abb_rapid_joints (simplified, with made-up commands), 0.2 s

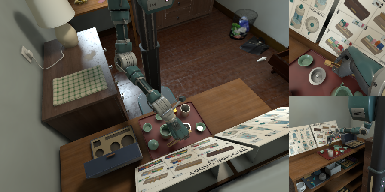R joints 24 13 -25 66 31 -40 7, 627 -72 91, 4 27 -96, 99 14 8, 4, tips 15 32 124, 16 59 126, 7 44 65, -10 41 58, -21 41 53. Torso joints 900. Base. Camera 884 -289 902, -58 10 -81, 33 94 -11
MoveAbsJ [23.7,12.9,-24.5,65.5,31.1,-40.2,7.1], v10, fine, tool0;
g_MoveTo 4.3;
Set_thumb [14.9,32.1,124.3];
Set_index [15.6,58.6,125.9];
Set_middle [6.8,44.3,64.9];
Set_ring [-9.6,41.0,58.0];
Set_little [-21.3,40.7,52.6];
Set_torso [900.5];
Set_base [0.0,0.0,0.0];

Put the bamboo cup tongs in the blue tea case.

MoveAbsJ [17.8,19.2,-21.7,78.0,32.3,-45.9,10.0], v300, fine, tool0;
g_MoveTo 0.0;
Set_thumb [15.5,40.6,122.2];
Set_index [16.7,50.6,123.5];
Set_middle [6.8,44.2,65.4];
Set_ring [-9.7,41.2,57.7];
Set_little [-20.6,40.2,53.1];
Set_base [-0.2,0.1,0.0];
